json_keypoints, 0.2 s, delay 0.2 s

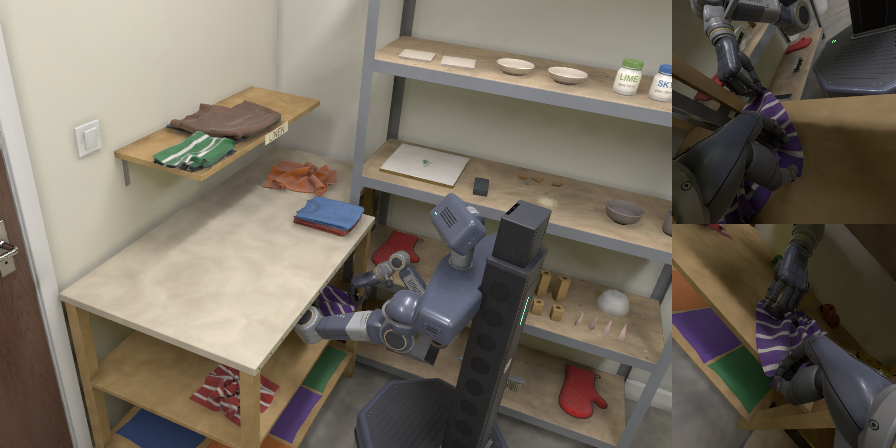R 439 -131 506, 9 6 -99, 85 51 11, 0, tips 15 40 122, 21 55 125, 4 55 124, -13 51 122, -28 53 109. L 546 46 495, -1 -1 -100, 57 82 -2, 36, tips 15 -21 124, 21 -73 126, 4 -73 125, -13 -73 121, -28 -76 109. Base. Camera -435 1344 1837, 48 -71 -50, -80 -59 7
{"right": {"points": [428.5, -138.0, 625.5, 430.9, -136.3, 505.1, 447.9, -126.0, 507.2], "thumb": [15.0, 40.3, 122.4], "index": [20.6, 54.5, 124.7], "middle": [4.4, 55.1, 124.4], "ring": [-12.7, 51.4, 121.8], "little": [-27.9, 53.2, 109.2]}, "left": {"points": [547.5, 47.3, 615.2, 562.1, 68.7, 494.7, 530.1, 22.3, 495.8], "thumb": [15.0, -21.3, 124.1], "index": [21.0, -72.6, 125.9], "middle": [3.7, -72.7, 125.0], "ring": [-12.9, -73.4, 121.1], "little": [-27.6, -75.8, 109.1]}, "base": [0.0, 0.0, 0.000]}

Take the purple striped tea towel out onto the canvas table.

{"right": {"points": [428.6, -137.8, 625.5, 430.9, -136.1, 505.1, 447.9, -125.8, 507.2], "thumb": [16.4, 45.4, 120.6], "index": [20.3, 49.7, 122.9], "middle": [4.4, 55.5, 124.2], "ring": [-12.7, 51.8, 121.7], "little": [-27.7, 53.7, 109.1]}, "left": {"points": [547.2, 46.4, 602.4, 562.2, 67.8, 481.8, 529.1, 21.5, 482.9], "thumb": [15.1, -21.0, 124.1], "index": [21.0, -72.5, 125.9], "middle": [3.7, -72.6, 125.0], "ring": [-13.0, -73.5, 121.1], "little": [-27.6, -75.6, 109.1]}, "base": [0.2, 0.0, -0.001]}
